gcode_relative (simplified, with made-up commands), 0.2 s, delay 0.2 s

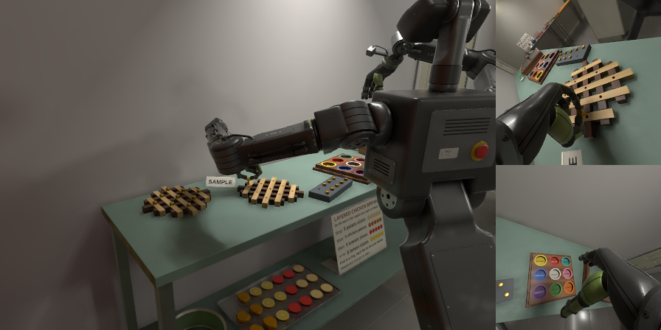R 463 -103 328, 1 0 -100, 100 0 1, 96, tips 15 -12 123, 21 106 124, 4 106 125, -13 107 122, -28 104 102. L 432 389 47, 1 -4 -100, 10 99 -4, 2, tips 16 -34 106, 22 -57 109, 6 -45 63, -10 -43 56, -22 -42 51. Base. Camera -663 638 484, 92 -21 -32, -22 -98 0

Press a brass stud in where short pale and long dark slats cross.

T2 G91 G1 X-0.4 Y0.0 Z-5.4 A0.0 B0.0 C0.0 S0.0
T2 M100 (thumb) -0.7 6.5 4.6
T2 M100 (index) -1.6 -5.7 4.7
T2 M100 (little) -0.3 0.0 -1.4
